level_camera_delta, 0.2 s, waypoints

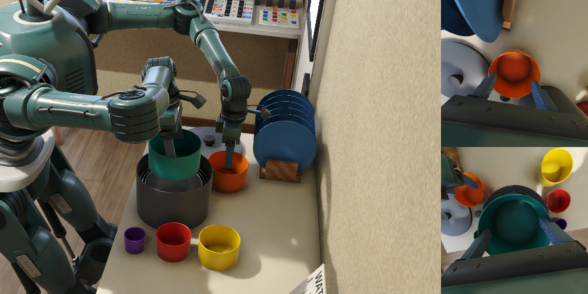R -40 881 1291, 21 98 -2, -8 0 -100, 103. L 106 987 1424, 0 100 0, -8 0 -100, 72. Base. Camera 1081, 5 56 83, 100 -8 0

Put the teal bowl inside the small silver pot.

R501507500500500500505 L500500500 B500500500
